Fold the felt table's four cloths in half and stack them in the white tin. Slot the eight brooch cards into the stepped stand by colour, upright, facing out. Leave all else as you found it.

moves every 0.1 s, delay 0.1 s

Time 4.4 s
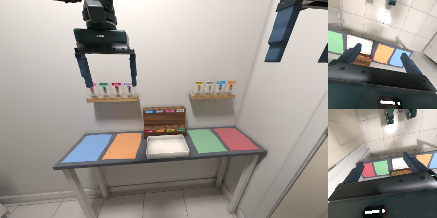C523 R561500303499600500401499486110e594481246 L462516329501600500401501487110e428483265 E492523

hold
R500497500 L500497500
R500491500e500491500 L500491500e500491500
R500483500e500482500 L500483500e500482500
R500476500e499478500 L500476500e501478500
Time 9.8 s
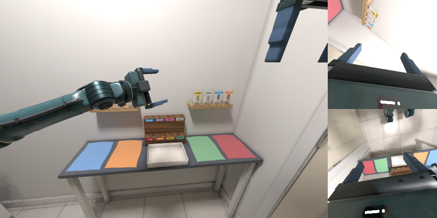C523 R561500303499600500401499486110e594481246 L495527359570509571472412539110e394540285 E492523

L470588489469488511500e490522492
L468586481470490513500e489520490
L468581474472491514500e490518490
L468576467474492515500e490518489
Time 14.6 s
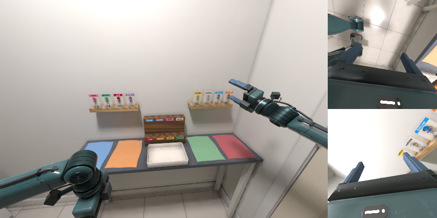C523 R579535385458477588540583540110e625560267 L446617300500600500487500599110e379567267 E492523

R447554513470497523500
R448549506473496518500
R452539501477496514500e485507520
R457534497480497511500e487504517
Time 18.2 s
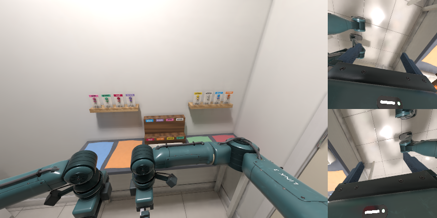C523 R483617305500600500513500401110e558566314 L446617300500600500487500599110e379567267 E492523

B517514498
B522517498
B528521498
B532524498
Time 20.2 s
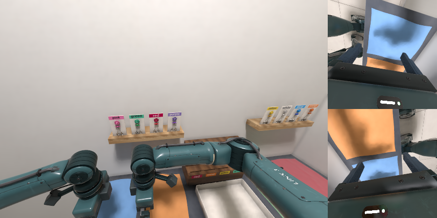C523 R484617305500600500513500401110e560566313 L446617300500600500487500599110e380567265 E492523

B519515499
B513510499
B508506499
hold
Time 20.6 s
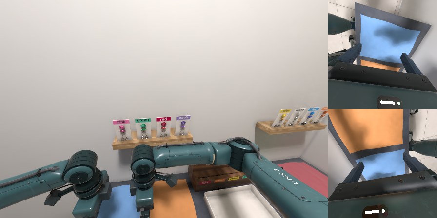C523 R484617305500600500513500401110e559566314 L446617300500600500487500599110e380567266 E492523

hold
hold
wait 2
E501504
E508524
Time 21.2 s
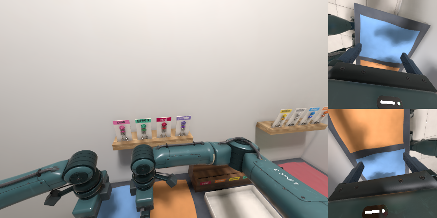C523 R484617305500600500513500401110e559566314 L446617300500600500487500599110e379567267 E492523

E517554
E526580
E528588
E524573
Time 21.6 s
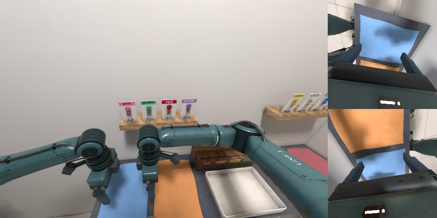C534 R488613307500600500508500400110e563562312 L451613304500600500492500600110e382562274 E495533

hold
hold
hold
hold
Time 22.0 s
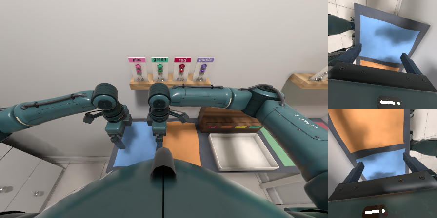C548 R494607310500600500500500400110e570556309 L457607310500600500500500600110e386557286 E500548

hold
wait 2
R498503501500500500494 L498502501500500500494
R495506503500500500482 L496505503500500500482
R493509504 L493509504
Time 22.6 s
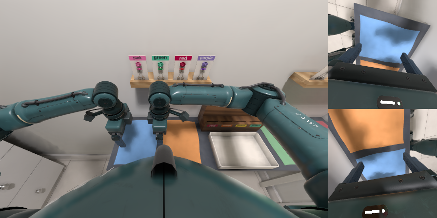C548 R494608310500600500500500400110e570556308 L457607310500600500500500600106e386557286 E500548

R491511506500500500475 L491512506500500500478
R489514507 L489515507
R487516507500500500476 L487516508500500500476
R487517508 L487517508
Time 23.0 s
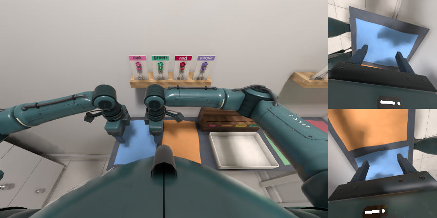C548 R490612312500600500500500400076e566559309 L453613312500600500500500600075e384558283 E500548

R487518507500500500483 L488518507500500500484
R489519506 L491519506
R492521505 L493520505
R496522503 L495522503
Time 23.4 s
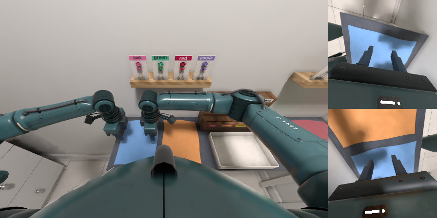C548 R485620315500600500500500400050e560562308 L448621315500600500500500600050e382560280 E500548

R498522502 L498522502
R499521500 L500520501
R500518500 L500517500
R500513500 L500513500
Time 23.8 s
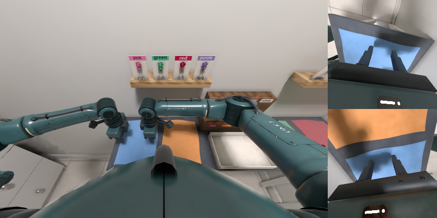C548 R484630316500600500500500400050e558567306 L446630316500600500500500600050e382563279 E500548

R500508500 L500509500
R500505500 L500505500
R500502500
hold
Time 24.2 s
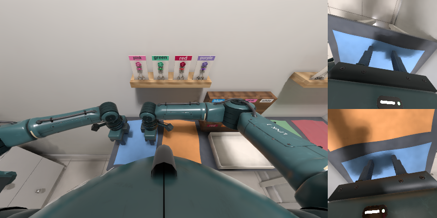C548 R484634316500600500500500400050e558569306 L446634316500600500500500600050e383565279 E500548

hold
R500500500 L500500500
R500502500 L500502501
R500503500 L500503501
R500503500 L500503500
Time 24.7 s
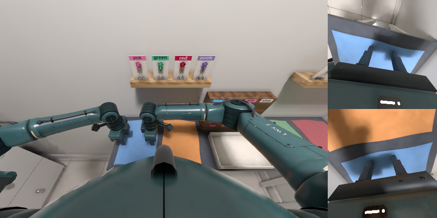C548 R483635316500600500500500400050e558569306 L446635317500600500500500600050e383565279 E500548

R500503500 L500503499
R500503500 L500503500
R500503500 L500503500
R500504500 L500503500
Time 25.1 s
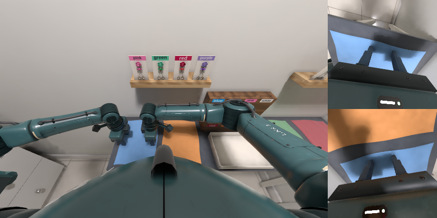C548 R483636316500600500500500400050e557570305 L446636317500600500500500600050e383566279 E500548

L500503500
R500503500 L500504500
hold
hold
L500503500
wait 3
R500503500500500500492 L500502500500500500490
L500503500500500500490
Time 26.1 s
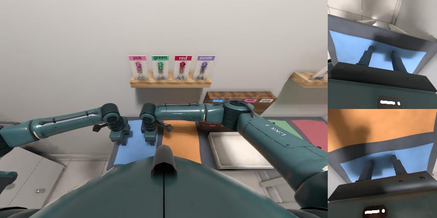C548 R483636316500600500500500400050e557570305 L446636317500600500501500600050e383566279 E500548

L500503500501499500494
L500503500501499499504
R501503500500500500496 L500503500500500499496
hold
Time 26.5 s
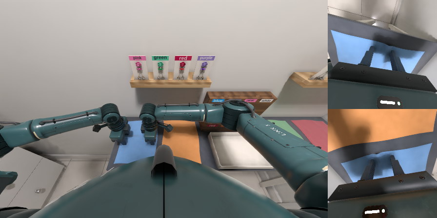C548 R483636316500600500500500400042e557570305 L447636317500600500500500600045e383566279 E500548

hold
hold
R501503501500500500494 L499503501501500500493
hold
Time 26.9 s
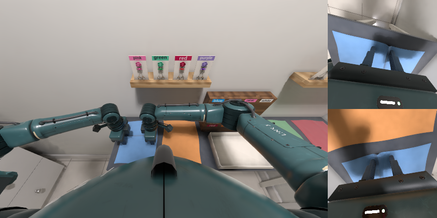C548 R483636316500600500500500400039e557570306 L447636316500600499500501600039e383566279 E500548

hold
hold
R501504501500500500495 L500503501500500500496
hold
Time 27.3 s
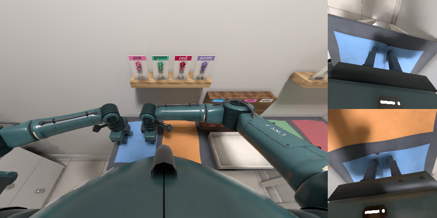C548 R483636316500600500500500400029e557570306 L447636316500600500500500600029e383566279 E500548

hold
R501503501
R501503501500500500495 L499503501500500500494
hold
hold
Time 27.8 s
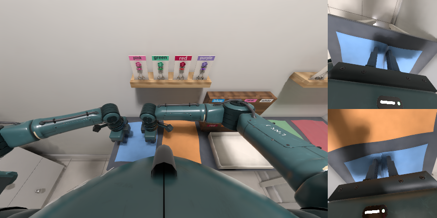C548 R483636316500600500500500400024e557570305 L447636317500600499501501600023e384566279 E500548

hold
R500503500500500500494 L499503500501500500495
hold
hold
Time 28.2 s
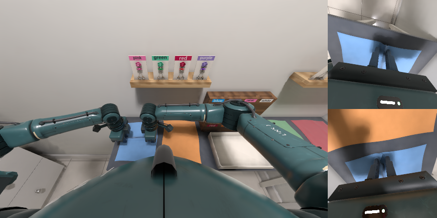C548 R483636316500600500500500400018e557570305 L447636316500600500501500600018e383566279 E500548

R501504500
R501504500500500500495 L500503501500499500495
R501503500
L499503501
hold
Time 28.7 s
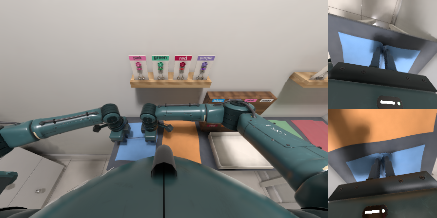C548 R483636316499600500500500400014e558570305 L447636317500600500500500600014e384566279 E500548

R500503501500500499495 L499503501500500500496
hold
hold
R501504501
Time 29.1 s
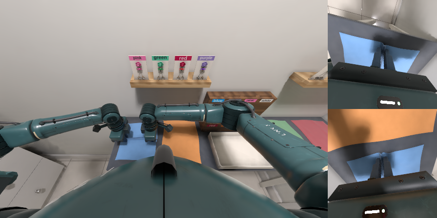C548 R483636316500600500500500400008e557570306 L447636317500600500500500600010e383566279 E500548

R501503501500501500497 L499503500500500500497
hold
R501503501500500500504 L499503500500500500503
hold
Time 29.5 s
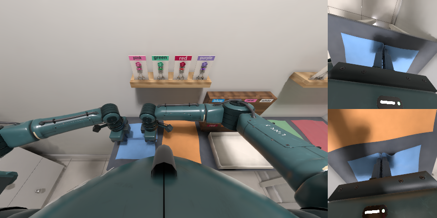C548 R483636316500600500500500400003e557570305 L447636316500600500500500600004e383566279 E500548

R501504501500500500495 L499504500500500500495
hold
hold
R501503501 L499503501
